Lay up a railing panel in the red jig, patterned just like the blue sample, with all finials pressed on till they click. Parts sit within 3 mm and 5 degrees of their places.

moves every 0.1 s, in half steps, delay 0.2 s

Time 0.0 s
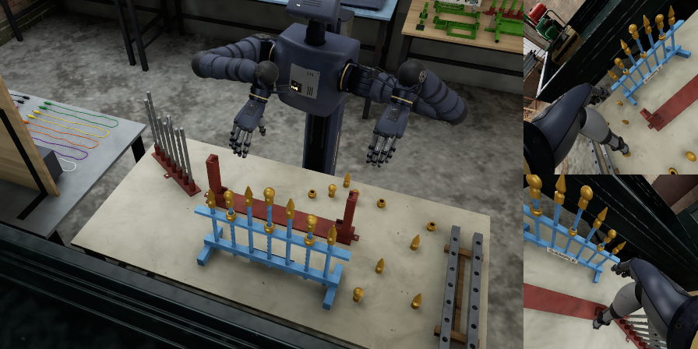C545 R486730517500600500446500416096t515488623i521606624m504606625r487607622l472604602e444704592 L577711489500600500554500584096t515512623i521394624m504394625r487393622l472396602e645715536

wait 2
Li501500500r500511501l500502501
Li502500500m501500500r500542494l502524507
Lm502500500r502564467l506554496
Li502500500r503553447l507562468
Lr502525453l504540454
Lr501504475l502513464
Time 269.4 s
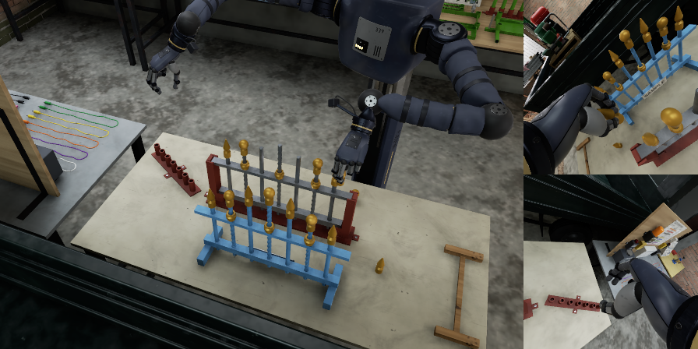C545 R415706561500600500407500462040t515519624i524574625m506574625r490541566l478540559e470653645 L548725479497600495552506585008t515464624i524443625m506438626r490457556l478458551e643680479

L422482571500510500500
L425496577500508500500
L432506574500506502500e413504517
L448516560500506502500
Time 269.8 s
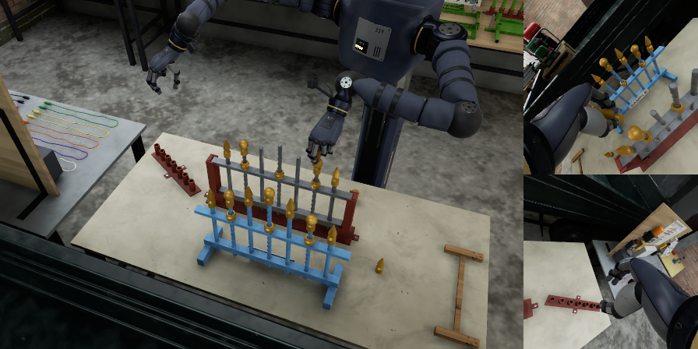C545 R415706561500600500407500462040t515519624i524574625m506574625r490541566l478540559e470654645 L531720493497600495559506581008t515464624i524443625m506438626r490457556l478458551e623678479

L467518539
L487514518500502500500
L498506506
hold
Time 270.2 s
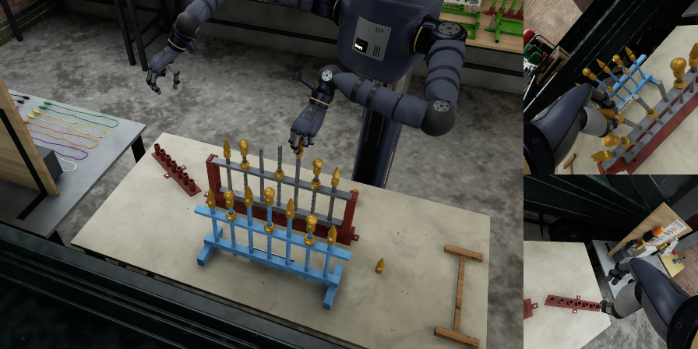C545 R415706561500600500407500462040t515519624i524574625m506574625r490541566l478540559e470653645 L521723504496600495561506579008t515464624i524443625m506438626r490457556l478458551e608680482

hold
L500506504496500498500
L500514508492500498500
L500518508494500498500
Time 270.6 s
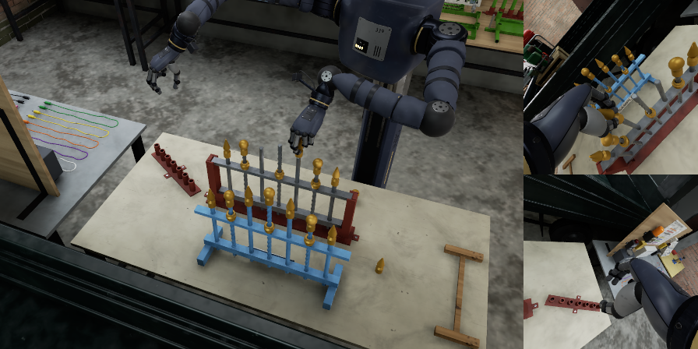C545 R415706561500600500407500462040t515519624i524574625m506574625r490541566l478540559e470653645 L522723504496600495562506578008t515464624i524443625m506438626r490457556l478458551e607680483

L500520502
L500522498
L502520500
L502512500
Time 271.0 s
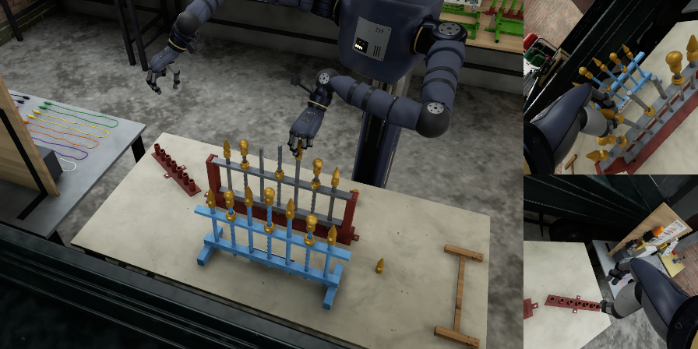C545 R415706561500600500407500462040t515519624i524574625m506574625r490541566l478540559e470653645 L521727505498600491562508578008t515464624i524443625m506438626r490457556l478458551e606682484

hold
hold
L500508500t501486495i498506498m500512493
L500514500t502477491i498510496m499516491l500501501
L500520500t503474490i498511496m499518491
